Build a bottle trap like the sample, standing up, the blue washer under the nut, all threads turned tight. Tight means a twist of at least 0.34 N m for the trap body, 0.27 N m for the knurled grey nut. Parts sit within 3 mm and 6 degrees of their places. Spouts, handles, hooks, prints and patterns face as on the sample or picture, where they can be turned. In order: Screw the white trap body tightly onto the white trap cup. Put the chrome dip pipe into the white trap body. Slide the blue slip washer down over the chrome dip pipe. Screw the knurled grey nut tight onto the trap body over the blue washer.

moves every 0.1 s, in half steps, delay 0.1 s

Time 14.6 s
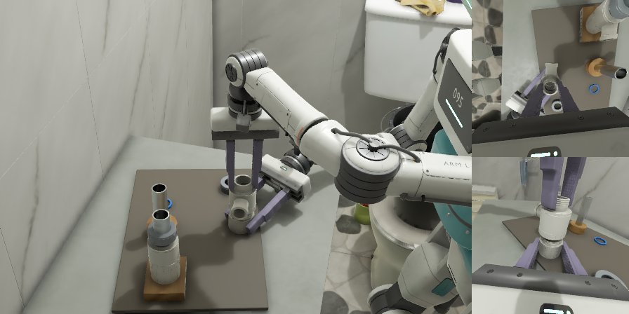C535 R498708473433531432429500570054e609706549 L500684475501600501400501492037e544628415

L498510499
L498510499
L500510500502508499500
L500506500502546499500
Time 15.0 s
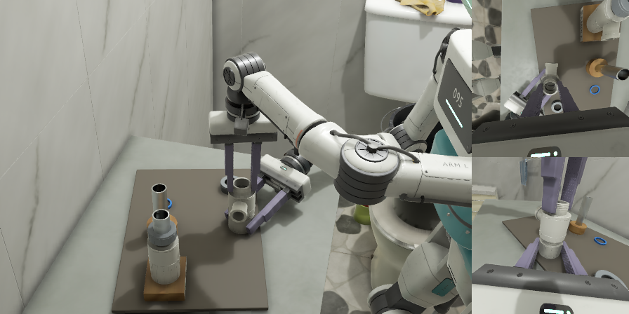C535 R498708473433531432429500570054e609706549 L500686475501600501400501493037e544629415

L499504502502580501500
L499504502502560501500
L499504502502524501500
hold
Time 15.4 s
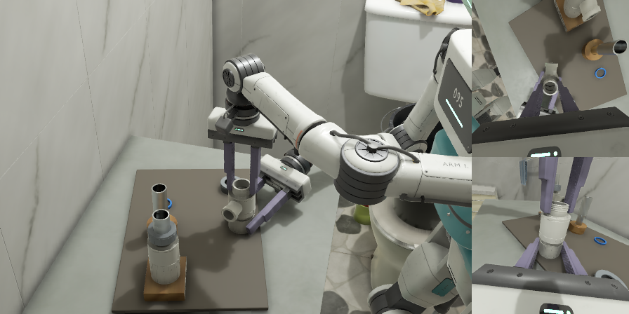C535 R498708473433531433429500571054e609706549 L500686475501600501405501533037e544629415

hold
L498496499
L498492499
L500492500
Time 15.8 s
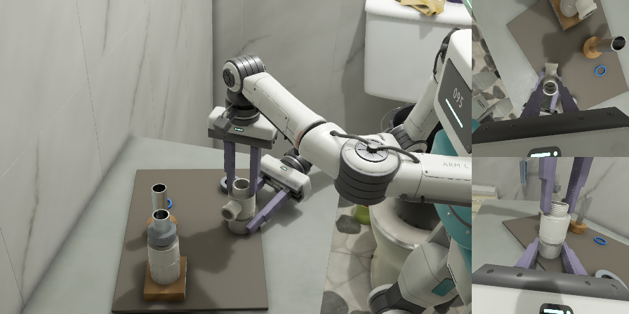C535 R498708473433531432429500570054e609706549 L500686475501600501406501534037e544628415

hold
hold
L500498500
hold
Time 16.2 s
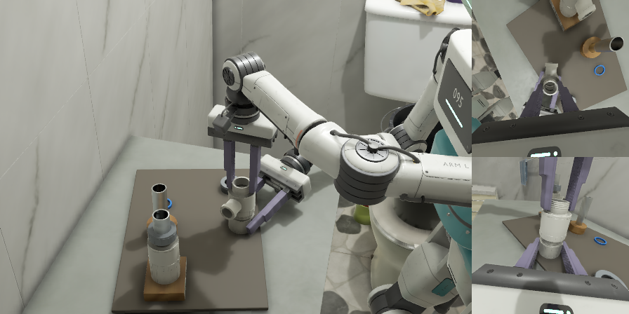C535 R498708473433531432429500570054e609706549 L500685475501600501406501534037e544628415

hold
L499498502498454499500
L502498501498414501500
L508500500500438515500
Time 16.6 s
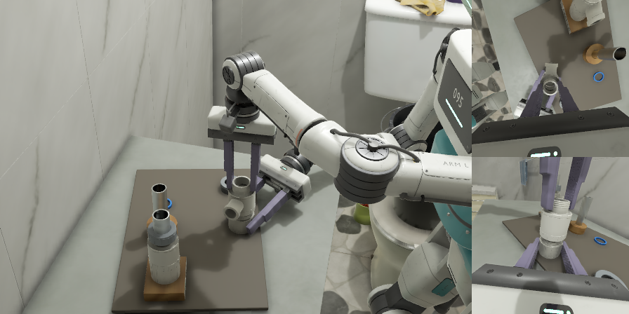C535 R498708473433531432429500570054e609706549 L500684475500600501400500502037e544628415

L516500500499478527500
L515502500499496520500
L506504500
L496504499
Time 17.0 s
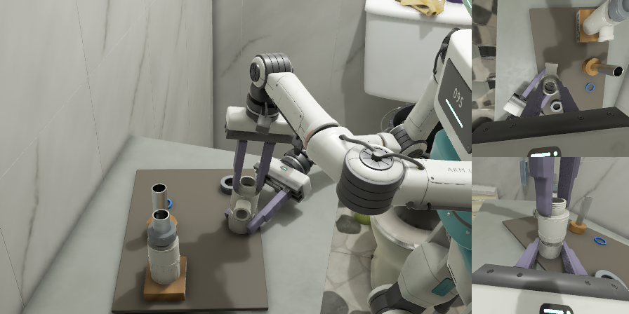C535 R498708473433531432429500570054e609706549 L502685475487599500401487492037e544628408

L488502499
L488502499500500492500
L488504499500500485500
L490506499501500488500
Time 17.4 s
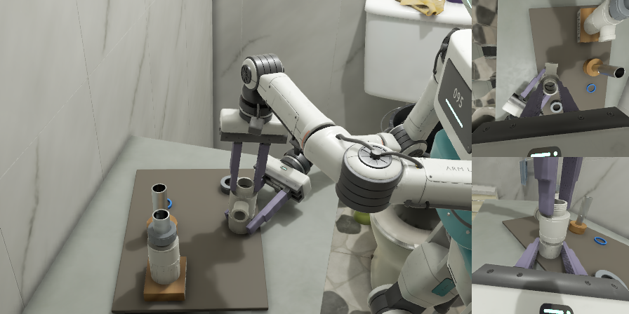C535 R498708473433531432429500570054e609706549 L501685475493600500401493492037e544628410

L494508500501508490500
L498506499499546496500
L498502499498580499500
L499502498500560500500
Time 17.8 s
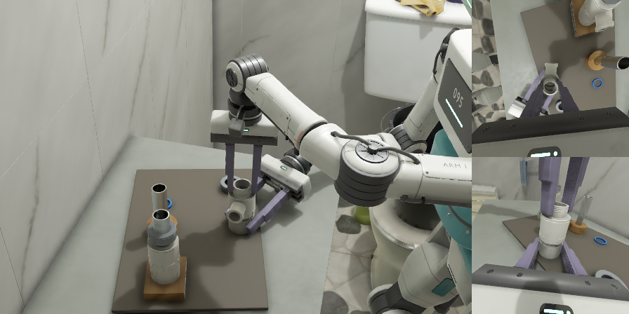C535 R498708473433531432429500570054e609706549 L500686475499600501401499516037e544629414

L499502498500522500500
hold
L498502499
L498502499500506500500
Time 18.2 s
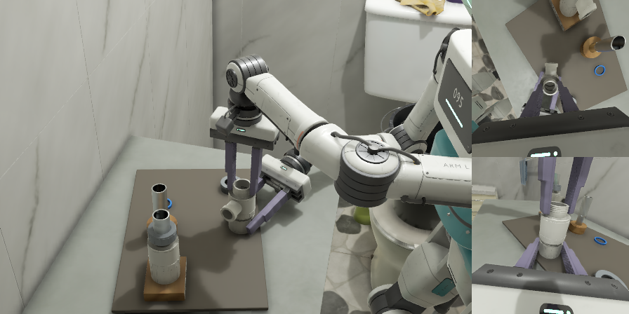C535 R498708473433531432429500570054e609706549 L500686475499600501406499534037e544629414

L498502499500544500500
L498502499498582501500
L498502499498600501500
L496502499499604502500
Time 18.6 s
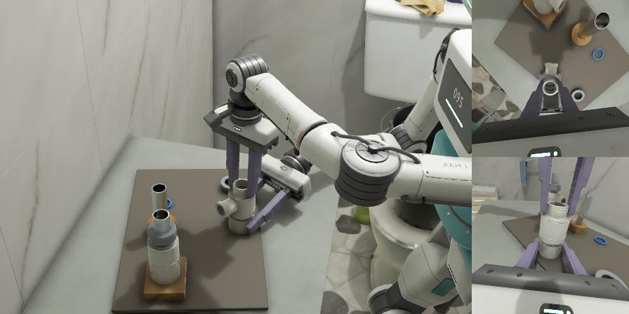C535 R498708473433531432429501570054e609706549 L500686475500600501428499569037e544629414

L496502499499604502500
L496502499499604502500
L496502499499604504500
L496502501499604504500
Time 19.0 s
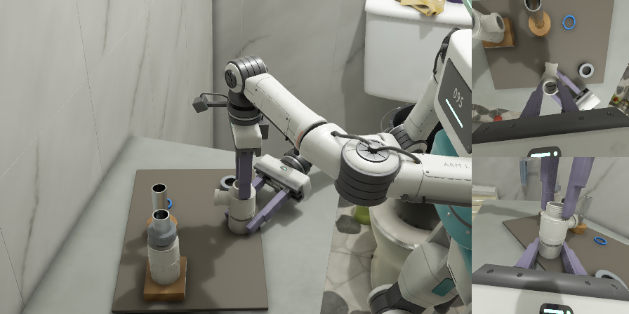C535 R498708473433531432429500570054e609706549 L500686475500600501509499600037e544628414

L496502501499604504500
L496502501499604504500
L496502501499604504500
L495502503499606504500
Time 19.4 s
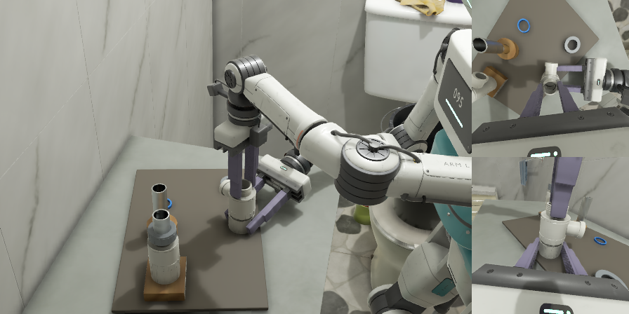C535 R498708473433531432429500571054e609706549 L500686475501600500577499564037e544628415

L495502503501606504500
L497502503501604504500
L497502503501604504500
L497502503501604502500
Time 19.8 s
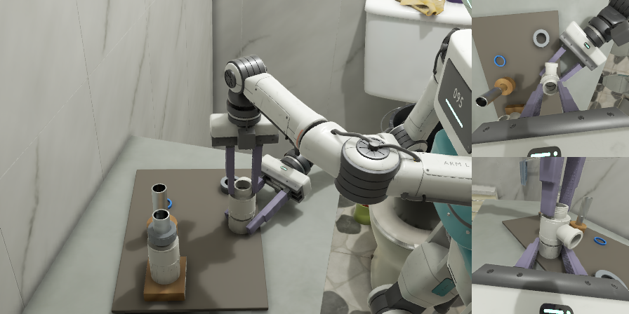C535 R498708473433530432429500571054e609706549 L500687475500600500600500500037e544628415

R500502500 L497502503501604502500
L497502503501606502500
L499502504501606502500
L499502504501604502500
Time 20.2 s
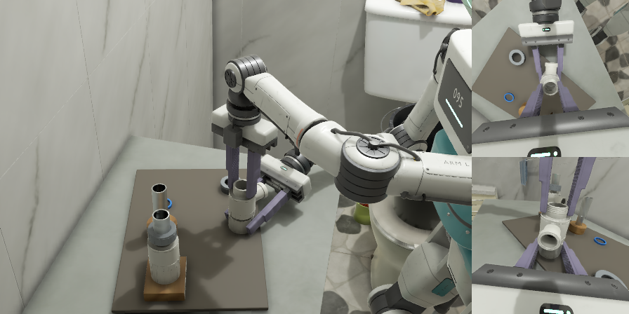C535 R498708473433531433429500570054e609706549 L500687475500600499562500422037e544627415

L499502504502604501500
L499502502502604501500
L499502502502604501500
L499502502502604501500
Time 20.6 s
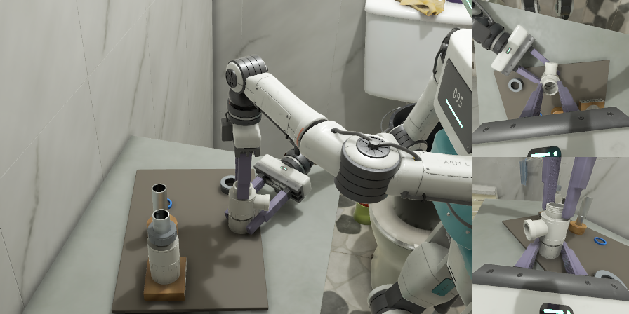C535 R498708473433531433429500570054e609706549 L500687475499600499488499401037e544627414

L499502502502604501500
L499502502500598500500
L500502500501560498500
L500502500502520499500
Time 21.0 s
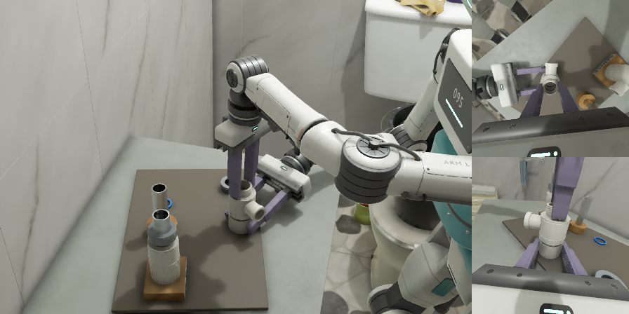C535 R498708473433531432429500570054e609706549 L500687475499600500432499427037e544627414

hold
hold
L500502500501500498514
hold
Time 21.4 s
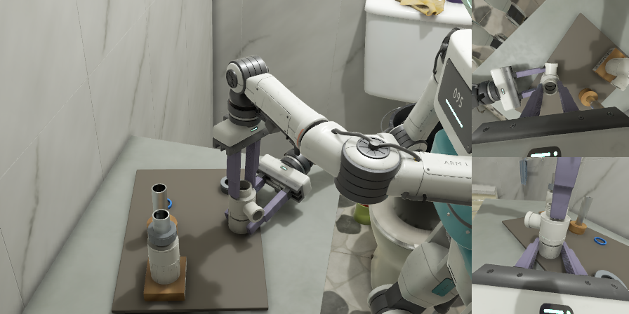C535 R498708473433531433429500570054e609706549 L500687475499600500429499429037e544627414

hold
hold
hold
hold
